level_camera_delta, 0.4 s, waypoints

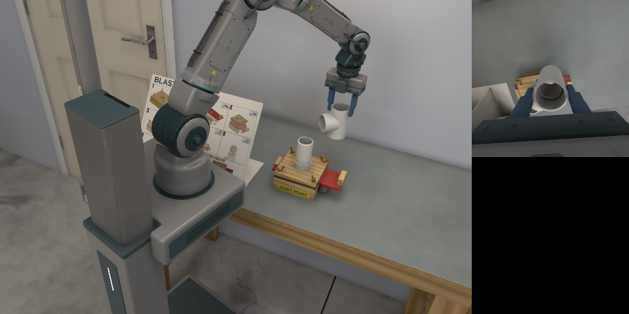R 339 685 1187, 0 100 0, 85 0 -52, 57. Base. Camera 944, 1 59 80, 100 -2 0

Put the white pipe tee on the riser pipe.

R430470470499435501489
